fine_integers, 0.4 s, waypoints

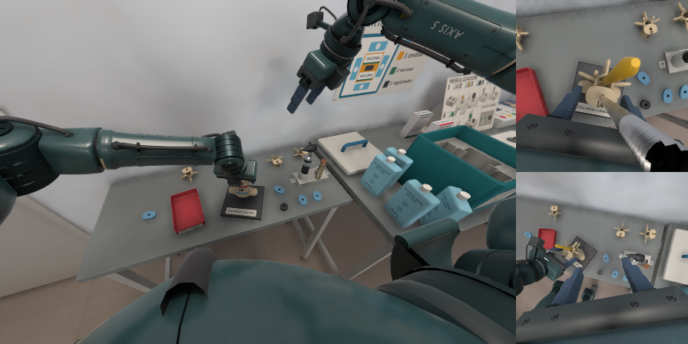R 483 -252 375, 37 19 -91, 44 -90 -1, 66. L 479 -78 146, 40 -17 -90, -39 -92 -1, 66. Base. Camera 106 -23 565, 67 -20 -72, -29 -96 0
48327,-25205,37504,-29008,-6646,-6247,6622,47932,-7798,14613,29218,-6023,6712,6617,0,0,0

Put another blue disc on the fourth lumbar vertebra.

48276,-25162,37497,-29042,-6627,-6274,6622,46748,-7180,15003,29171,-6126,6689,6617,30,2,-1
